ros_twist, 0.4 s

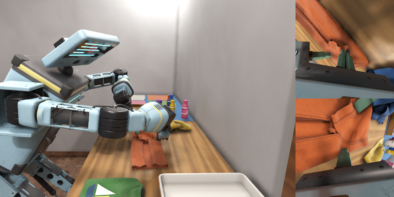R 595 34 19, -8 58 -81, -17 79 58, 0. L 482 73 39, 43 -31 -85, -38 79 -48, 2. Base. Camera 495 -943 455, 4 98 -22, 100 -4 2

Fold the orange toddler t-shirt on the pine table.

right_twist: {linear: {x: 0.000, y: 0.000, z: 0.000}, angular: {x: 0.00, y: 0.00, z: 0.00}}
right_gripper: {position: 0.000}
left_twist: {linear: {x: 0.005, y: 0.005, z: -0.008}, angular: {x: 0.00, y: 0.00, z: 0.00}}
left_gripper: {position: 0.014}
cmd_vel: {linear: {x: 0.000, y: 0.000}, angular: {z: 0.000}}
